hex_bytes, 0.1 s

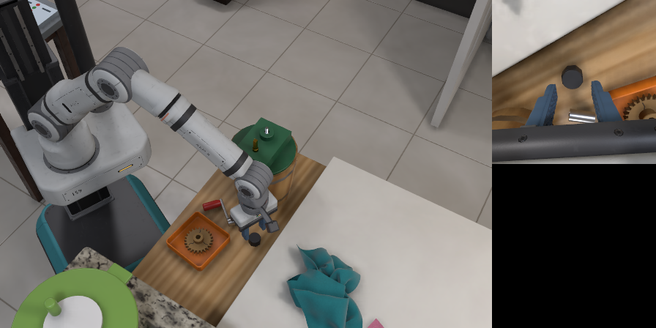R -6 1243 722, -1 100 0, -83 -1 -56, 42. Camera 1306, -2 80 60, 100 2 0

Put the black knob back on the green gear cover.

7FF7FF80B8008008009D7
